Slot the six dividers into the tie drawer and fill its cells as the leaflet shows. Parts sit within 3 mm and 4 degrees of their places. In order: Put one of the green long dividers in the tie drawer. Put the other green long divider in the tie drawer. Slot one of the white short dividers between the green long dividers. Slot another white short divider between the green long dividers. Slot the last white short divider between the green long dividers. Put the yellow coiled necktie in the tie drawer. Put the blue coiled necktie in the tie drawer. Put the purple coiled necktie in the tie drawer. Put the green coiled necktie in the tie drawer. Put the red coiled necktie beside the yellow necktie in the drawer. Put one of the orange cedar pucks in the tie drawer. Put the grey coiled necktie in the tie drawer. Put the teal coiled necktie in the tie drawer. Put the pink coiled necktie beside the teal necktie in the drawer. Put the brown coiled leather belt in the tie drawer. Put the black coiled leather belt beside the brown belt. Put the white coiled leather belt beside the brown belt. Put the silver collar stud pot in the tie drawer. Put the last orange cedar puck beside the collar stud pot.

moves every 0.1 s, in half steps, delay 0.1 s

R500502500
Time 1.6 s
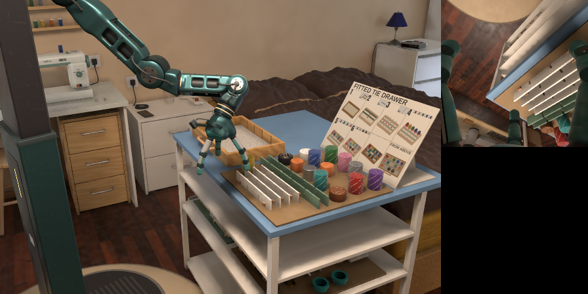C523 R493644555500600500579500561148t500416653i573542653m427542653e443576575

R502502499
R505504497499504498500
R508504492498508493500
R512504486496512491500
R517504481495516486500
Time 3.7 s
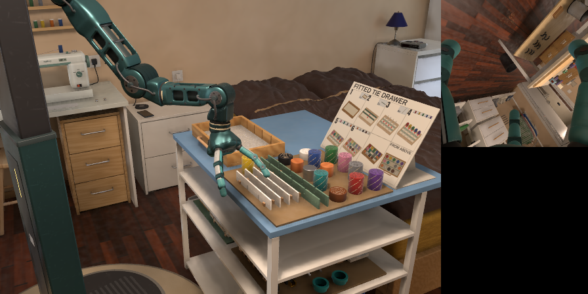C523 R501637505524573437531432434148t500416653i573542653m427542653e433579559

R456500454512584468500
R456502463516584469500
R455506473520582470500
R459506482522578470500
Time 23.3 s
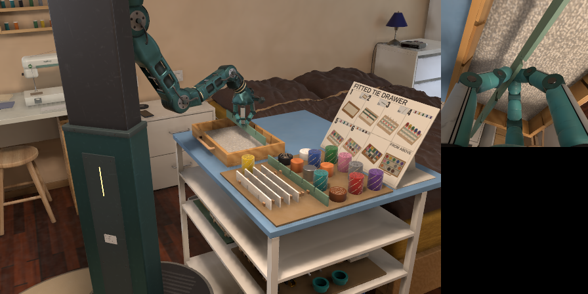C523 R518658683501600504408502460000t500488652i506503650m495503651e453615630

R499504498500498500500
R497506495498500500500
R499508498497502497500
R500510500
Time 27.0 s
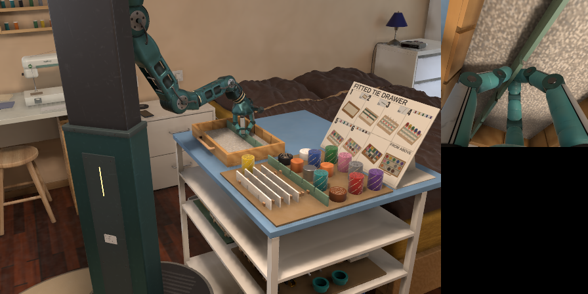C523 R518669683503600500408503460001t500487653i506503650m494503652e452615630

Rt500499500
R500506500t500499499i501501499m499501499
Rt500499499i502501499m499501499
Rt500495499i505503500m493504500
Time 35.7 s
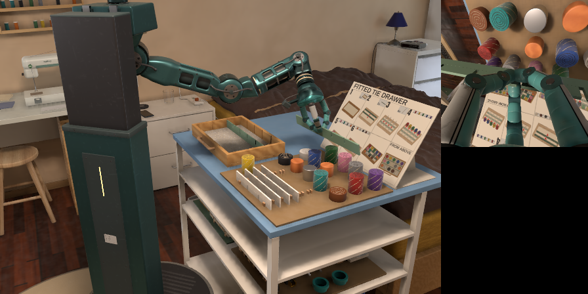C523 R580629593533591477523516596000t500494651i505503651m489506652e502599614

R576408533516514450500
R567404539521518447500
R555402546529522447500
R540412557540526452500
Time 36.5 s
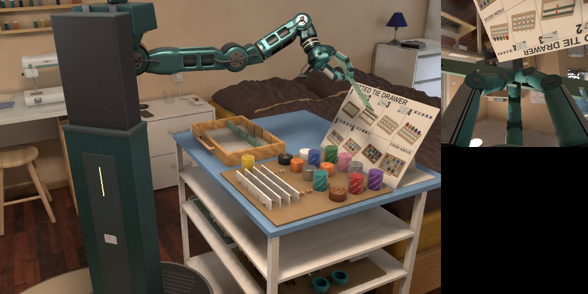C523 R604593615580560489547450573000t500494651i505503651m489506652e506575621

R482526576570534500500
R478528575570534507500
R474526574569534513500
R474518572569534515500
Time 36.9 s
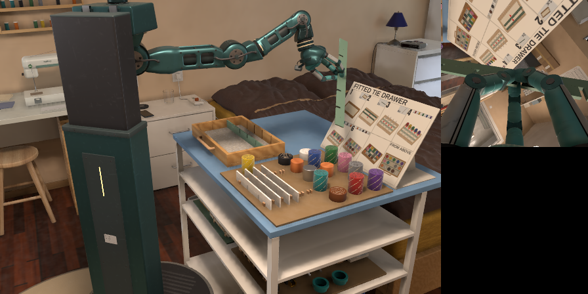C523 R600596632579561499560424525000t500494651i505503651m489506652e506573623

R476510572568534516500
R479502571568534518500
R479496571567534522500
R475492570566536526500
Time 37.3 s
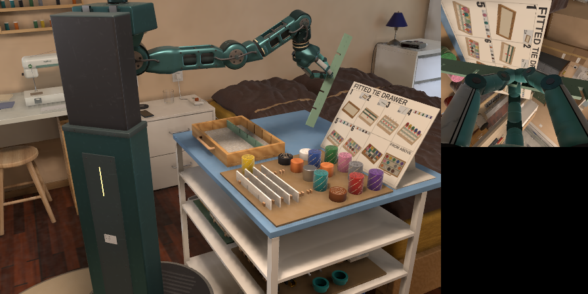C523 R595598649572568511568433471000t500494651i505503651m489506652e506574623

R465488568562536532500
R442490562557536536500
R418494558554538542500
R400504556551540545500
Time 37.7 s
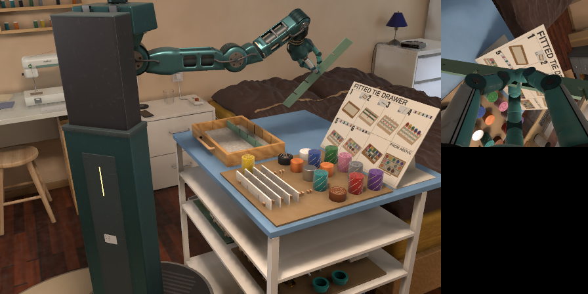C523 R586596664561576525565472429000t500494651i505503651m489506652e505578623

R390514554546540548500
R388534547536538548500
R390550537528534548500
R393566526517530549500
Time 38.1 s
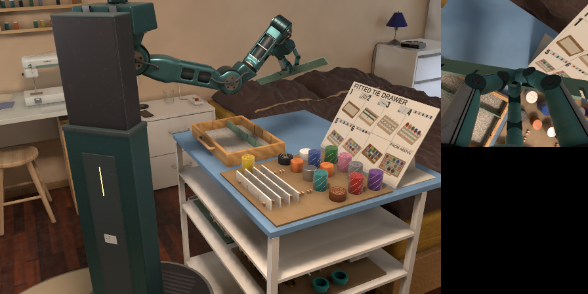C523 R563599675542584536542517411000t500494651i505503651m489506652e500599625

R396574514509526549500
R399578502503522546500
R401582494497520545500
R402584489494518542500
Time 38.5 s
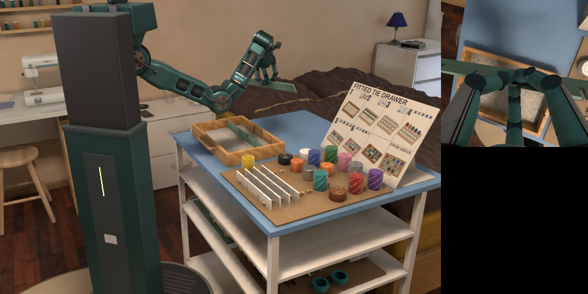C523 R540613679518591537514534407000t500494651i505503651m489506652e490617626

R405584485491514537500
R408588480490512533500
R414592479491510529500
R429594481492506523500
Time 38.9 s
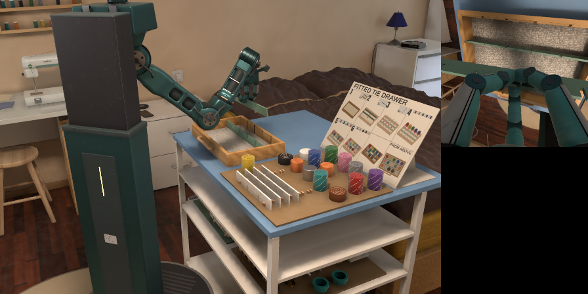C523 R518631675496595530494530405000t500494651i505503651m489506652e478631624

R444590484494504515500
R465578490496504509500
R481562493499502506500
R492534498
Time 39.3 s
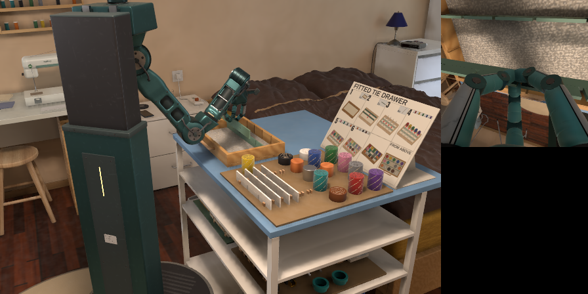C523 R506650672485595527486525404000t500494651i505503651m489506652e464642620

R498512500
R502502500
hold
hold
hold
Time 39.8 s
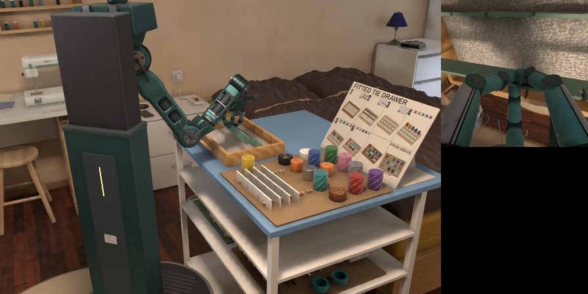C523 R505654671484595527486525404000t500494651i505503651m489506652e462644619

hold
R500500502
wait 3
R499510498500500498500
R497520495501500496500
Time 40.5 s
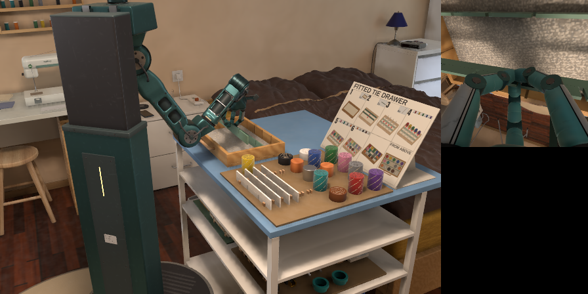C523 R505654672485595527486525404000t500494651i505503651m489506652e462644619

R497522497
R496518499
R498514500
R500510500502500500500
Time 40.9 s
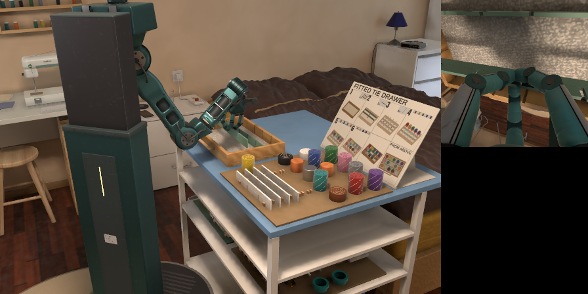C523 R504658671486595527487525404000t500494651i505503651m489506652e459646618

R502506500
R504504501
R504504501
R502504500500498500500
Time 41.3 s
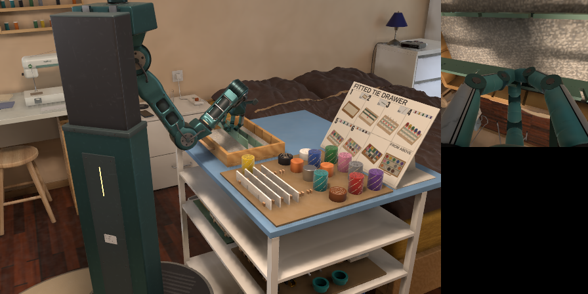C523 R504659671486595528487526404000t500494651i505503651m489506652e459646618

R502504500500496500500
hold
R499504498
R497506497498500500500
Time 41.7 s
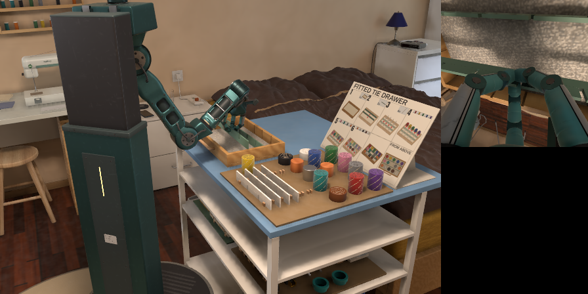C523 R505659671485595528488526404000t500494651i505503651m489506652e459646618

R497508497
R500508500497500497500
R502506500
R502504500498502500500
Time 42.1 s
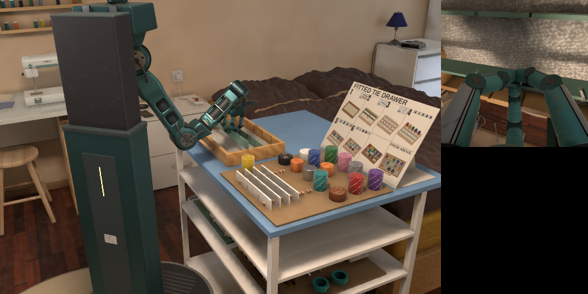C523 R504660671487596526488524404000t500494651i505503651m489506652e458646618

hold
R502502500500502500500
R504502501
R502504500500502500500
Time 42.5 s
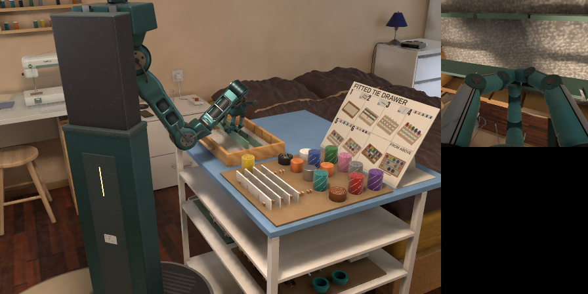C523 R505660671487596526487524404000t500494651i505503651m489506652e458646618

R500506500500500500500
R498506501
R498504501
hold
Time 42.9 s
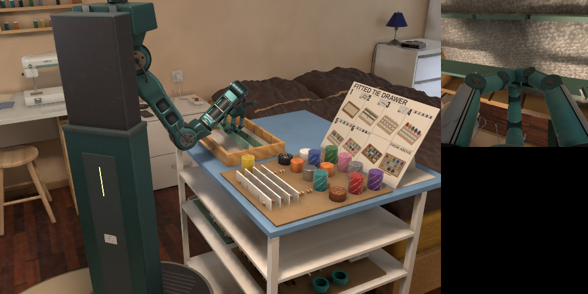C523 R505661671487596526487524404000t500494651i505503651m489506652e458646618

hold
R500492500498500500500
R500480500
R500478500
R500484502
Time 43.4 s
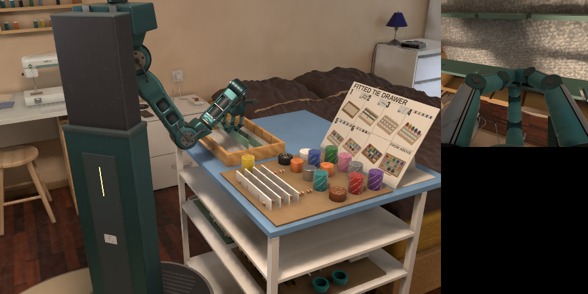C523 R505659671487596525487523404000t500494651i505503651m489506652e459645618

hold
hold
hold
R498504500502500500500
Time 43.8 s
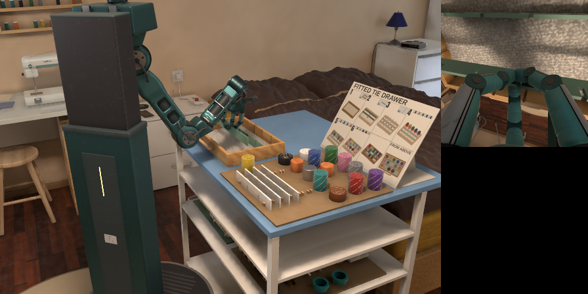C523 R504656671487596525487523404000t500494651i505503651m489506652e460645619

R496508499504500501500
R497510497
R499508498502500500500
R498508500502500500500
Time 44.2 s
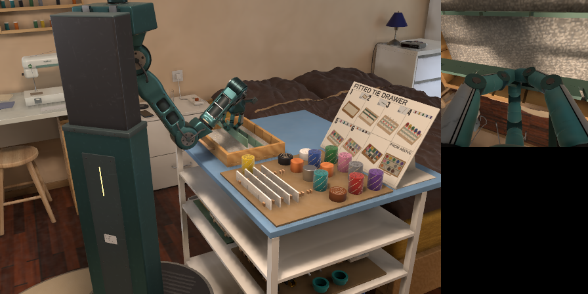C523 R504657671487596526487525404000t500494651i505503651m489506652e459646618

R500510500502500500500
R502508500
R504504501
R504502501500498500500
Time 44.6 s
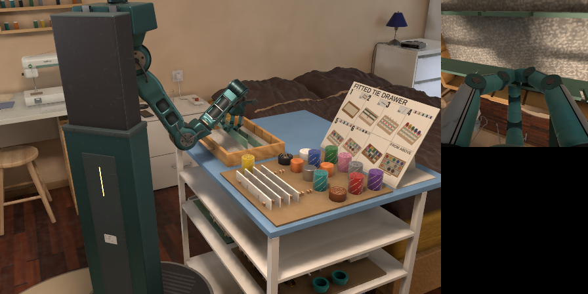C523 R504659671486595527487526404000t500494651i505503651m489506652e458646617

R504502501
R502504500500498500500
R500504500500496500500
R499504498
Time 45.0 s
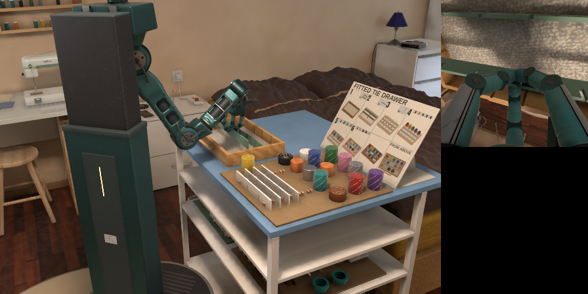C523 R504659671486595527489526404000t500494651i505503651m489506652e459646618

R499504496500500500500
R499504496500502500500
R499506498
R498508500498500500500
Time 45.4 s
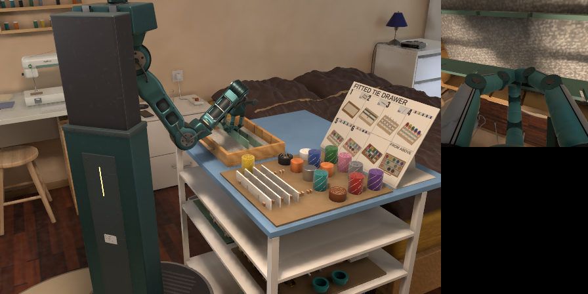C523 R504660671486595527489526404000t500494651i505503651m489506652e459646617

R500508500496500499500
hold
R504502501500502500500
R504502501500502500500
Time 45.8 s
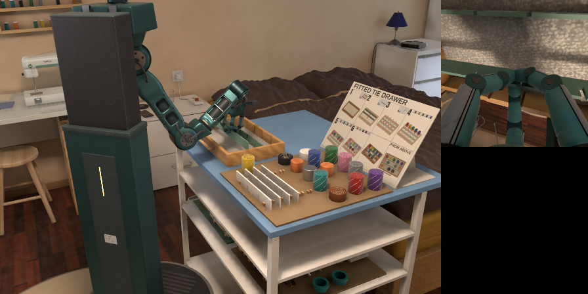C523 R504660671486596525489524404000t500494651i505503651m489506652e458646618

hold
R502504500500502500500
hold
R500504500498500500500
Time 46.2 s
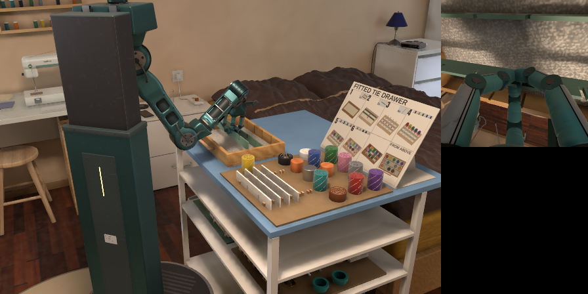C523 R505661671487596526487524404000t500494651i505503651m489506652e458646618

R498506501
hold
hold
hold
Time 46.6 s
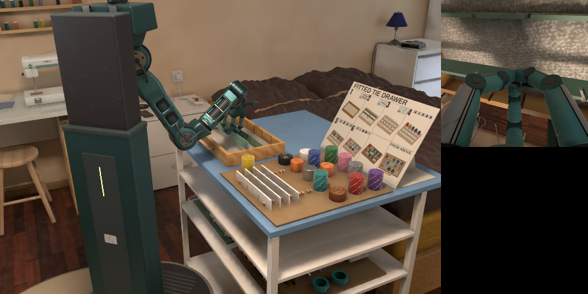C523 R504661671487596525487523404000t500494651i505503651m489506652e458646618

R500504500
R500510500
R500514500
R500514500
R500512500
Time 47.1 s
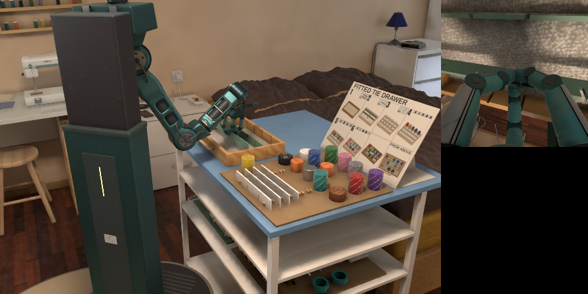C523 R504663671487596525487523404000t500494651i505503651m489506652e458646618

R500512500
R500514500
R500514500
R500514500
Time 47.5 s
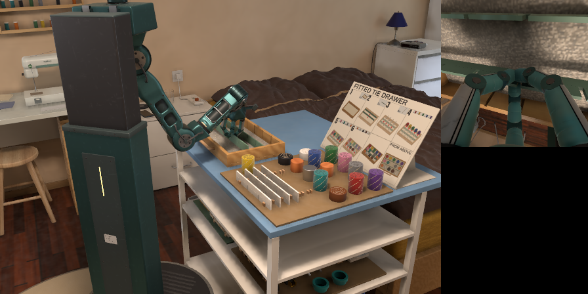C523 R504665671487596525487523404000t500494651i505503651m489506652e456647617

R500514500
R500514500
R500512500
R500512500
